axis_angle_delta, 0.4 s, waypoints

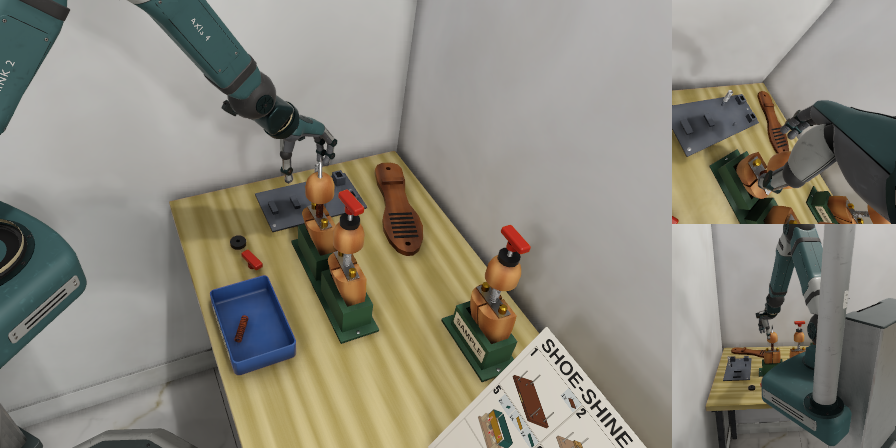R 571 -207 1001, -1 -5 -100, 94 -33 1, 70, tips 15 5 125, 21 89 125, 4 90 125. Base. Camera -188 -633 1687, 65 31 -69, 46 -89 4

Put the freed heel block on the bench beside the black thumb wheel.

position: -1.3 -3.6 0.2; rotation: 0.33 -0.02 -0.94 8.1; gripper: 7.0; thumb: 0.0 0.0 0.0; index: 0.0 0.0 0.0; middle: 0.0 0.0 0.0
base: 0.0 0.0 0.0
